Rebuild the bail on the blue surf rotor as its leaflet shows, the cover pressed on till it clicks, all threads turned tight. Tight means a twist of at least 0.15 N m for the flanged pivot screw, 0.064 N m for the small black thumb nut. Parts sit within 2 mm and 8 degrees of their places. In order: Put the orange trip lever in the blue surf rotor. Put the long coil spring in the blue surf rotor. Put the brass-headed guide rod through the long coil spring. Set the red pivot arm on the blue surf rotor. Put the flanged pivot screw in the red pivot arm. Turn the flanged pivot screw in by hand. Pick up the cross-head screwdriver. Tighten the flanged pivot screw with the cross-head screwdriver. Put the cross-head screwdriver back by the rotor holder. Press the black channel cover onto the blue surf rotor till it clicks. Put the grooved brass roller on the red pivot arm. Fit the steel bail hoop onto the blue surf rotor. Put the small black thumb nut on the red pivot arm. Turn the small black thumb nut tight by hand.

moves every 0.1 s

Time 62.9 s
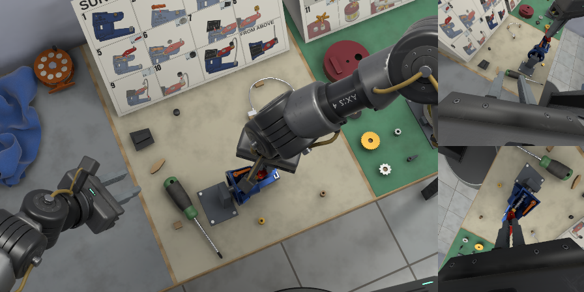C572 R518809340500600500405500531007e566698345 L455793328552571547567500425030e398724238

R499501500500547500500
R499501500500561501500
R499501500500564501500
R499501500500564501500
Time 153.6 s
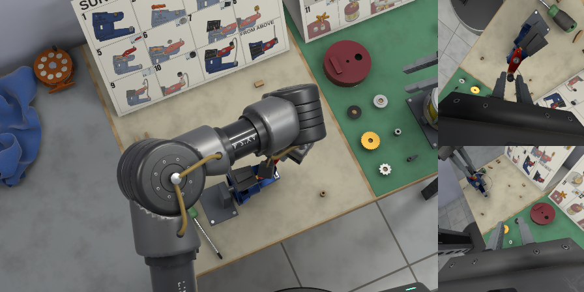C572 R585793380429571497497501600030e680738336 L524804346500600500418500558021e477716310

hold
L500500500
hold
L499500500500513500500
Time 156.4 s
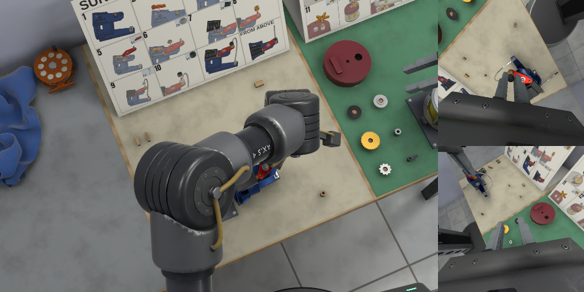C572 R585793380429571498497501600030e680738336 L524804346501600500452500412014e486703303

hold
hold
hold
L500499500500488501500
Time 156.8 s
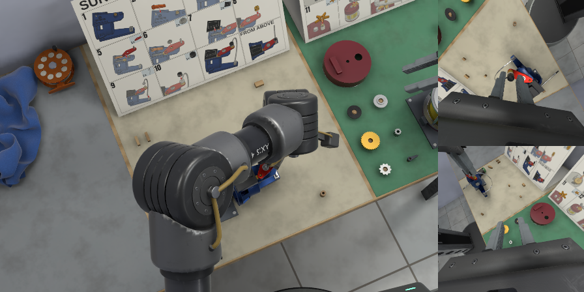C572 R585793380429571497497501600030e680738336 L524805346500600500452500412021e485703303

L500499500500465501500
L500500500500447500500
L500500500500440500500
L500500500500439500500
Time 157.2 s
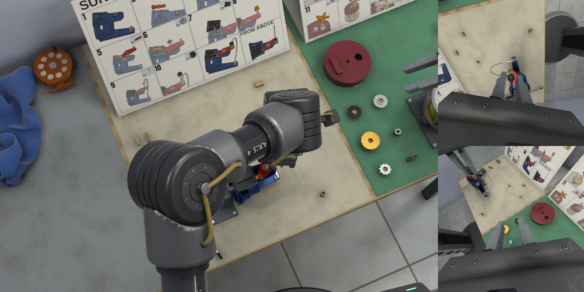C572 R585793380429571497497501600030e680738336 L524805346500600500509500400021e483707305

L500500499500438500500
L500500500500439500500
L500500499500439500500
L500500500500439500500
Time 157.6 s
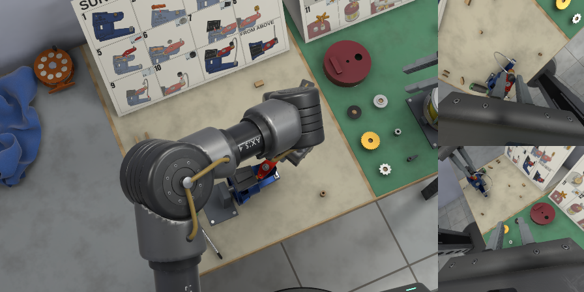C572 R585793380429571498497501600030e680738336 L524804346500600500581500441021e479712308

L500500500500439501500
L500500500500438501500e496511505
L500500499500439500500e498506503
L500500500500439500500e498503501
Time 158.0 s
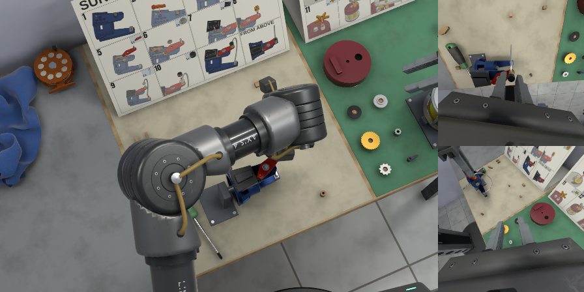C572 R585793380429571497497501600030e680738336 L524804346500600500598500520021e476717310

L500500500500438500500e500501500
L500500500500438500500e501500500
L500500499500439500500e501499500
L500500499500439500500e501499500
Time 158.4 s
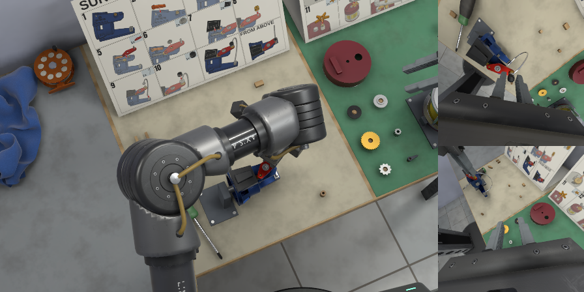C572 R585793380429571497497501600030e680738336 L524805346500600500551500586021e476717310

L499500500500438500500e501500500
L499500500500439500500e500500500
L500500500500439500500e502498500
L500499500500439500500e501500501
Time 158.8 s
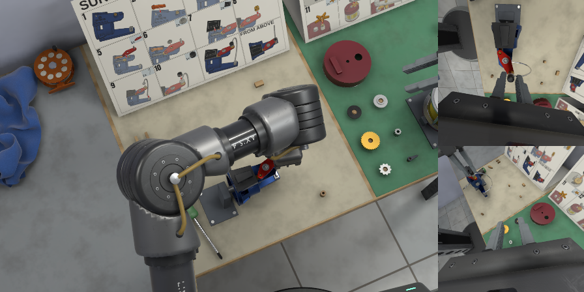C572 R585793380429571497497501600030e680738336 L524805346500600500469500595021e476717310

L500500499499439500500e501499500
L500500500499451500500
L500500500500474500500
hold
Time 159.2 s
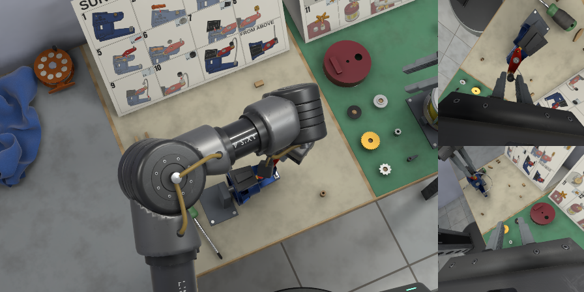C572 R585793380429571497497501600030e680738336 L524805346500600499418500558021e477717310

hold
L500500499500500500500
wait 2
L499500500500500500488
hold
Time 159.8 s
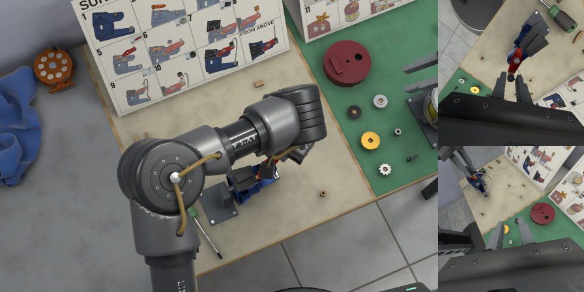C572 R585793380429571497497501600030e680738336 L524805346500600500418500557021e476717310

hold
hold
L499500500500504500500e502496498
L499500500500523500500e504491496
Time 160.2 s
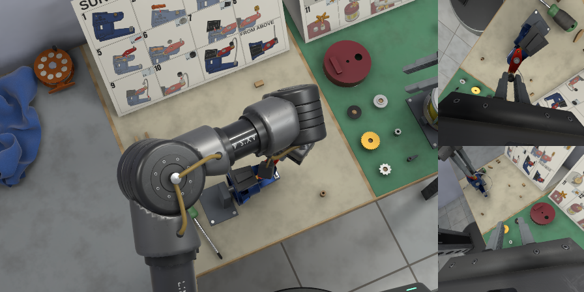C572 R585793380429571497497501600030e680738336 L524805346500600500420500561014e476717310

L499500500500545500500
L499500500500558500500
L499500500500561500500
L500500500500561500500e509486494
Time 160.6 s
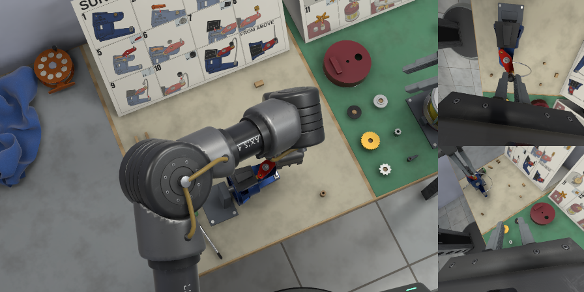C572 R585793380429571497497501600030e680738336 L524805346500600499485501599014e478713308

L500500500500561500500
L500500500500561500500
L499500500500561500500e510486493
L499500500500562500500
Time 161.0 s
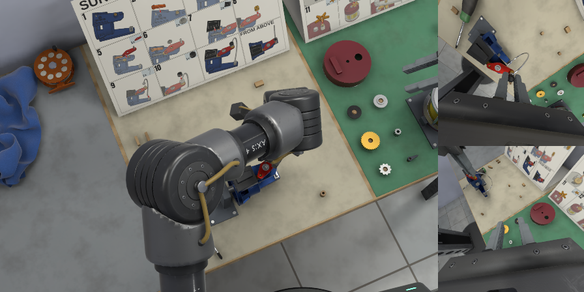C572 R585793380429571497497501600030e680738336 L524805346500600499563500578014e482707306

L499500499500561500500
L499500499500562500500e505493496
L499500499500562500500
L499500499500562499500e500499499
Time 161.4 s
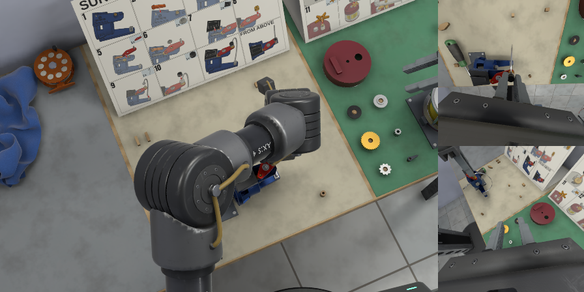C572 R585793380429571497497501600030e680738336 L524805346500600500600500505014e485704304

L499500499500561499500e498501500
L499500499500562500500e498501500
L499500499500561500500e499501501
L499500499500561500500
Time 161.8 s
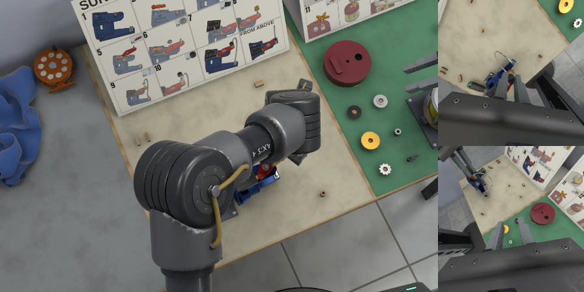C572 R585793380429571497497501600030e680738336 L524805346500600500571500429014e485704304

L499500499500561500500e500500500
L499500499500562500500e499501500
L498500499500561500500e499501500
L498500500500562500500e499500500
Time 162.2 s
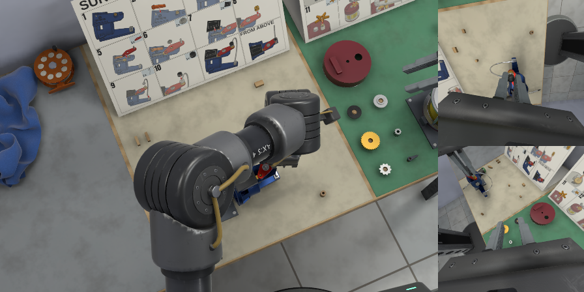C572 R585794380429571497497501600030e680738336 L524805346500600500495500400014e485704303

L498500500500558500510e499501501
L498500500500539500507
L498500500500516500500
hold
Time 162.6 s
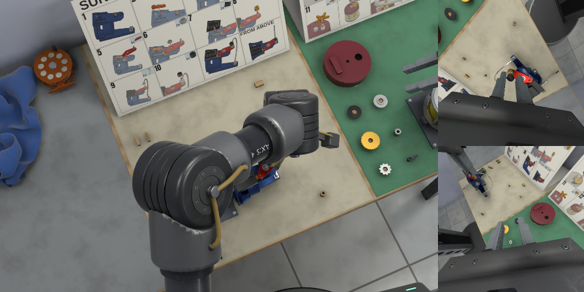C572 R585793380429571497497501600030e680738336 L524805346500600500452500412021e485704304

L500500500500496500500
L501500500500476500500
L501500500500455500500
L500500500500442500500
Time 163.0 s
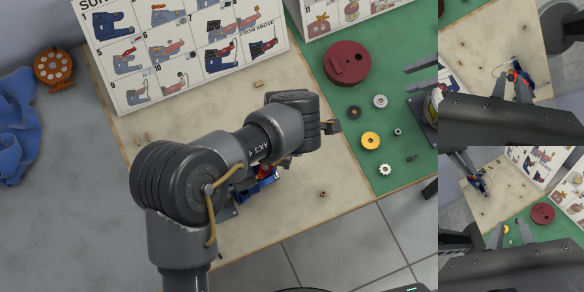C572 R585793380429571497497501600030e680738336 L524805346500600500490500401021e484705305

L499500500500440500500
L499500500500438500500
L500500500500438500500
L500500499499438500500
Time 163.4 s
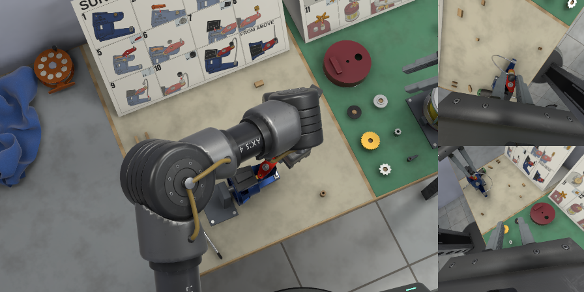C572 R585793380429571497497501600030e680738336 L524805346500600500567500426021e479711307

L500500500500439500500
L500500500500439501500
L500500499500438501500
L500500499500439500500e497509504
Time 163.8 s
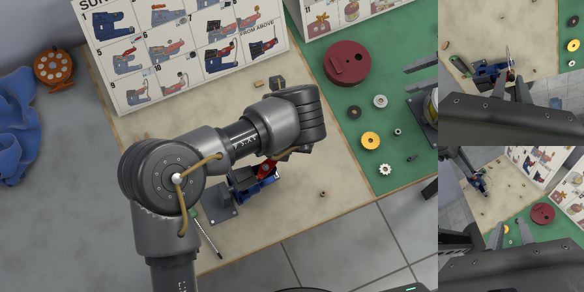C572 R585793380429571497497501600030e680738336 L524805346500600500600500500021e477716310

L500500500500439500500e499502501
L500500500500439500500e501500500
L500500500500438500500e502499500
L500500499500438500500e500501500
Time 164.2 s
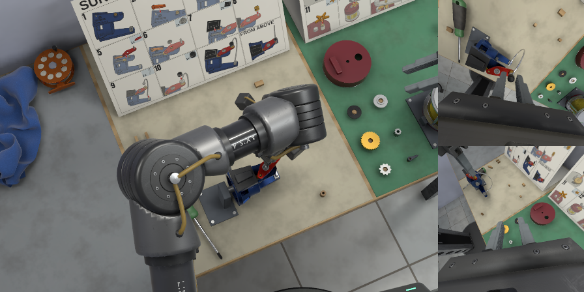C572 R585793380429571497497501600030e680738336 L524805346500600500567500574021e476717310

L500500499500438500500e501499500
L500500499500438500500e500502501
L499500500500439500500e501499500
L500500500499439500500e500501500
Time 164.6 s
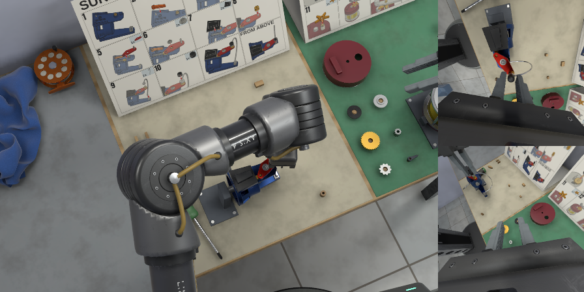C572 R585793380429571497497501600030e680738336 L524805346500600500490500599021e476717310

L500500500499439500500e501499500
L500500500500439500500e500501501
L499500500500442500500e501497499
L500500499500462500500
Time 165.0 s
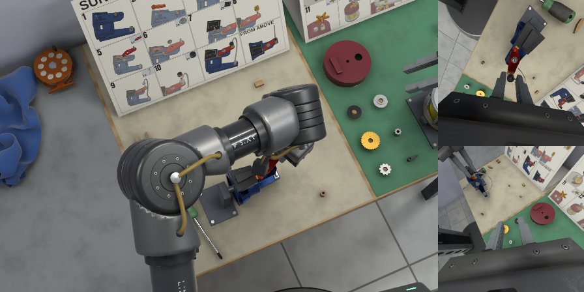C572 R585794380429571497497501600030e680738336 L524805346500600500422501562021e476717310

hold
hold
hold
L500499501500500500500
L500499501500500500488
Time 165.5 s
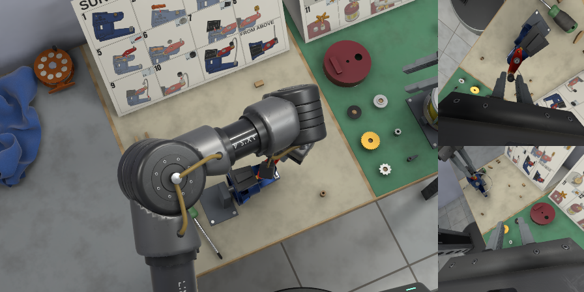C572 R585793380429571497497501600030e680738336 L524805346500600500418500557021e477717310

hold
hold
L499499500
L499499500500504500500
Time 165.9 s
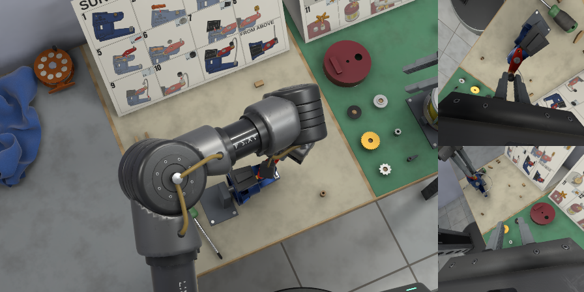C572 R585793380429571497497501600030e680738336 L524805346500600499418500557014e477717310

L499499500500523500500
L499499500500545500500
L499499500500558500500e506486494
L499500500500561500500
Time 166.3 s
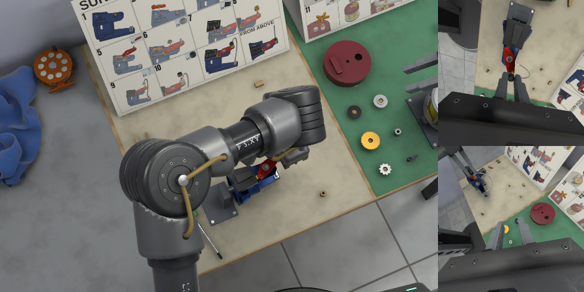C572 R585793380429571497497501600030e680738336 L524805346500600499464501593014e478714309

L499500500500561500500
L499500500500561500500e508486493
L499500500500561500500
L499500501501561500500
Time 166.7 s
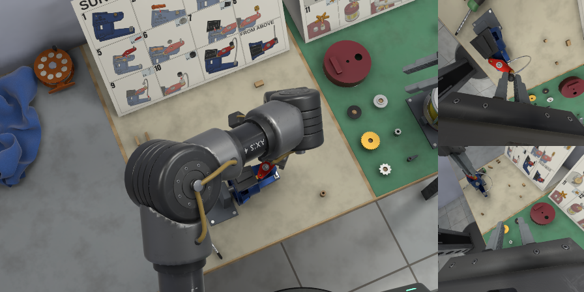C572 R585793380429571497497501600030e680738336 L524805346500600499546501589014e481709306

L499500501501561500500e510486493
L499500501500561500500
L499500501500561500500
L499500501500562500500e504494496
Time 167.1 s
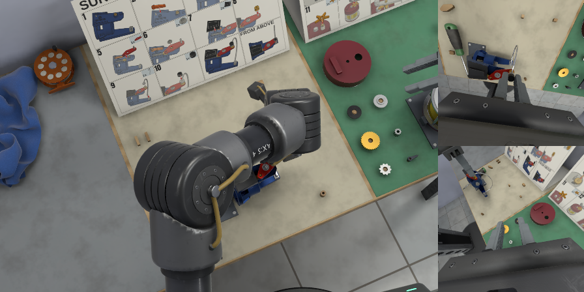C572 R585793380429571498497501600030e680738336 L524805346500600499597500526014e485704304

L499500501501562499500e499499499
L499500501500561499500e499500500
L499500501500562500500e499500500
L499500501500561500500e498502501
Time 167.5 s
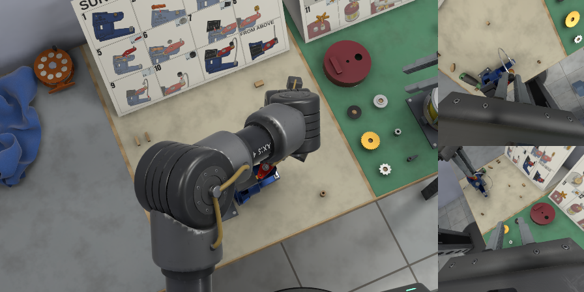C572 R585793380429571498497501600030e680738336 L524805346500600499584500446014e486704304

L499500501500562499500e498501500
L499500501500562499500e499500500
L500500501501561500500e500500500
L500500501501560500500
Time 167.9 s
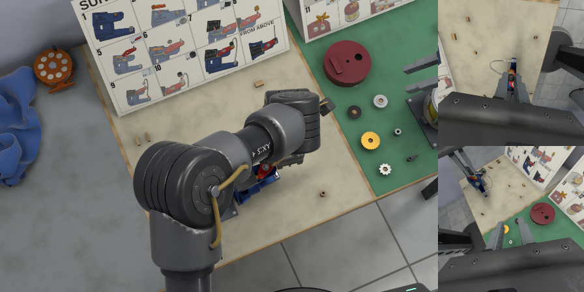C572 R585793380429571498497501600030e680738336 L524805346500600500516500401014e485704304

L500500501500561500500e500500500
L500500500500557500510
L500500500500539499507
L499500500
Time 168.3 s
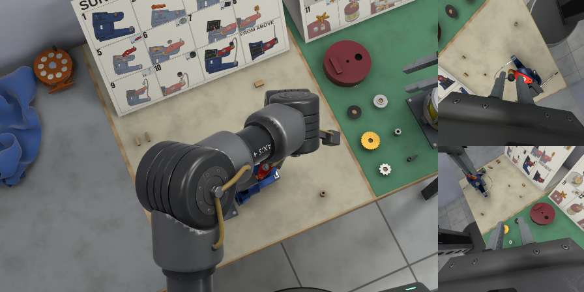C572 R585793380429571497497501600030e680738336 L524805346500600500453500412024e486703303

hold
L500500500500496500500
L500500500500476500500
L500500500500453500500
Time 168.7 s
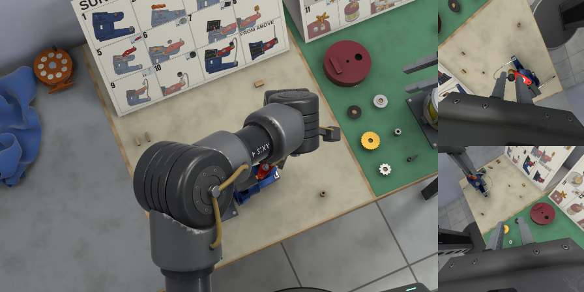C572 R585793380429571497497501600030e680738336 L524805346500600500471500404021e485704304

L500500500500440500500
L500500499500436501500
L500500499500435501500
L500500500500436500500
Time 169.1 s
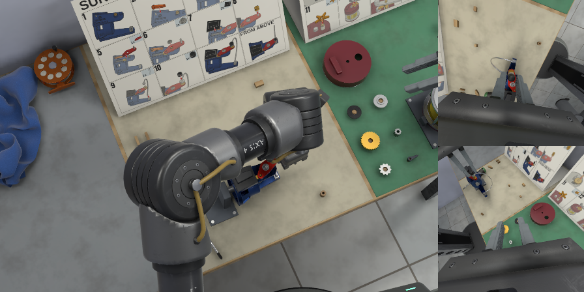C572 R585793380429571497497501600030e680738336 L524805346500600500555500416021e481709306

L500500500500436500500
L499500500500437500500
L500500500500436501500
L500500500500436501500e496512505
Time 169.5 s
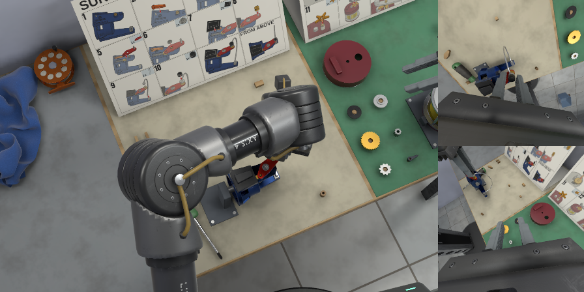C572 R585793380429571497497501600030e680738336 L524805346500600500599500487021e477715309

L501500500500436500500
L500500499500436500500e498503501
L500500499500436500500e501498499
L499500499500436501500e502497499
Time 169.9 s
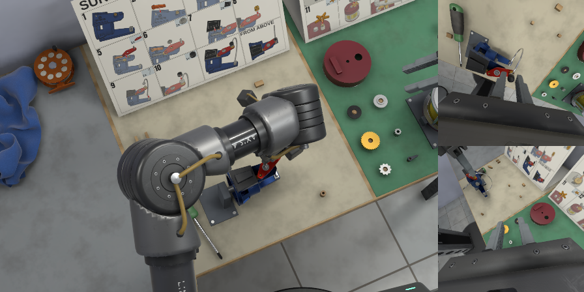C572 R585793380429571497497501600030e680738336 L524805346500600500573500568021e477717310

L500500500500437500500e501499500
L500500500500436500500e500501501
L500500500500436500500e500502501
L500500500500436500500e500502501
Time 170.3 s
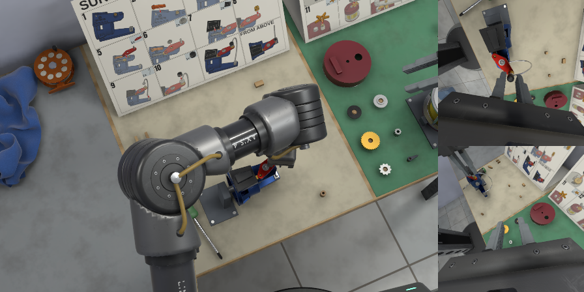C572 R585793380429571497497501600030e680738336 L524805346500600500495500600021e477717310

L500500500500436500500e501498499
L500500499500436500500e500500500
L500499499500436500500e500500500
L500499500500440500500e499501500
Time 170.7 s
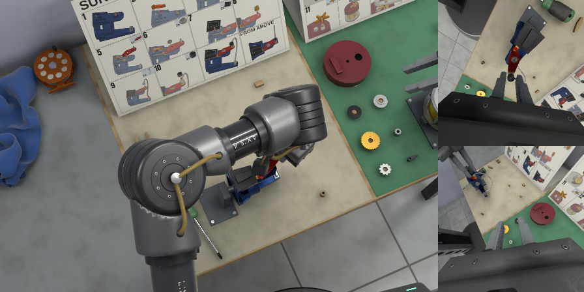C572 R585793380429571497497501600030e680738336 L524805346500600500421500561021e477717310

L499500500500460500500
L500500500499483500500
L500500500
L500500500500500500500
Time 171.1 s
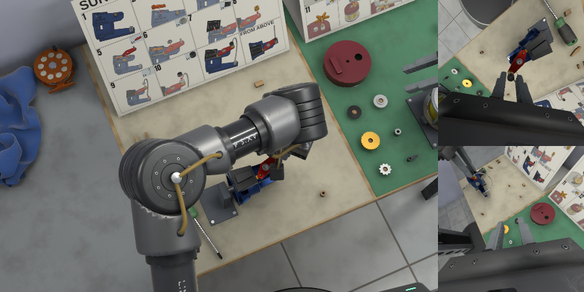C572 R585793380429571497497501600030e680738336 L524805346500600499408500539021e477718310

hold
hold
L500500499500500500479
hold
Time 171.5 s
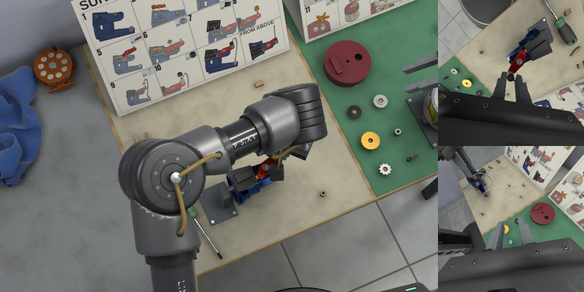C572 R585793380429571497497501600030e680738336 L524805346500600500408500539015e477718310

hold
L499500500
L499500500500512500500
L499500500500535500500
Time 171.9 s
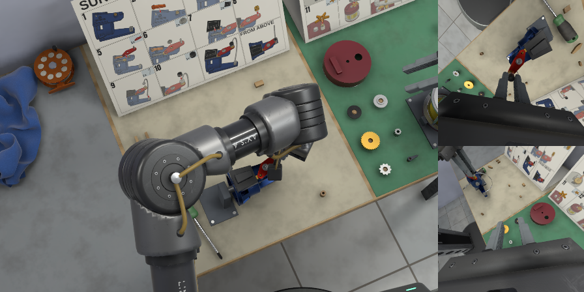C572 R585793380429571497497501600030e680738336 L524805346500600500412500548014e477718310

L499500500500553500500e505487495
L499500500500561500500
L499500500500561500500
L499500500500562500500e508485493
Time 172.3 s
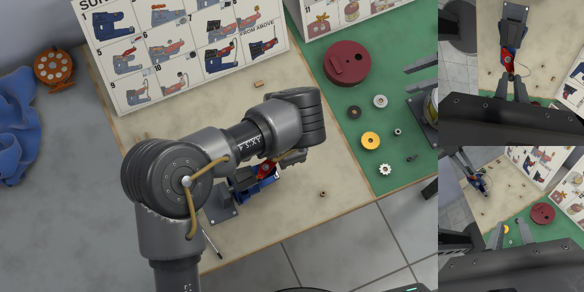C572 R585793380429571497497501600030e680738336 L524805346500600500475500597014e479713308

L499500500500561500500
L499500500500562500500
L499500501500562500500
L499500501500562500500e511486493
